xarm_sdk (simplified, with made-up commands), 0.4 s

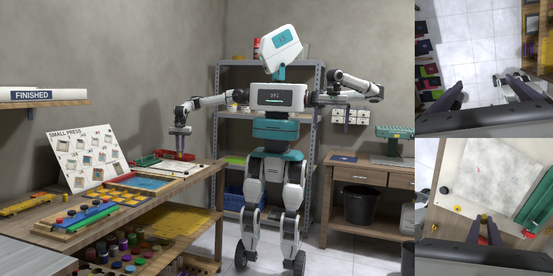R 342 -511 863, -13 -4 -99, 24 -97 1, 19. L 380 330 1079, 0 0 -100, 0 -100 0, 128. Base. Camera 2162 396 1275, -92 -37 -15, -38 93 3
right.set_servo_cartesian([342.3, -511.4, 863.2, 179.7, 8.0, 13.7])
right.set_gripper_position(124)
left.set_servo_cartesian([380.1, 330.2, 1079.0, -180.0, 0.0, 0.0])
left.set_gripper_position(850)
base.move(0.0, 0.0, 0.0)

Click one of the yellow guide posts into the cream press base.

right.set_servo_cartesian([325.8, -451.1, 867.6, 179.9, 8.1, 13.4])
right.set_gripper_position(0)
left.set_servo_cartesian([380.0, 330.4, 1079.0, -180.0, 0.0, 0.0])
